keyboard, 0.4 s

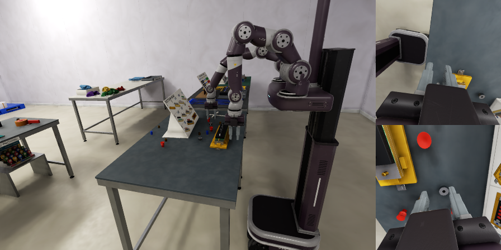R 147 498 1397, 0 100 0, -98 0 22, 45. L 214 447 927, 0 100 0, -95 0 30, 25. Base. Camera 569, -3 36 93, 100 7 0

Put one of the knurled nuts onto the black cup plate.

R> a4 f16 w21 q29
